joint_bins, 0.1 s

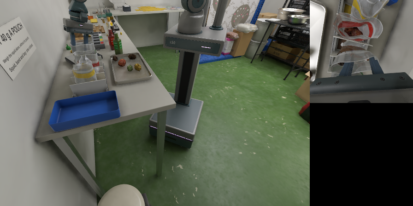R joints 55 46 20 87 -17 35 85, 549 -412 983, 25 -11 -96, 88 -40 27, 41. Torso joints 602. Base. Camera 1029 191 1236, -69 -30 -66, -40 92 0

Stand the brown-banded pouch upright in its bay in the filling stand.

128 128 128 128 128 128 128 97 128 128 128 128
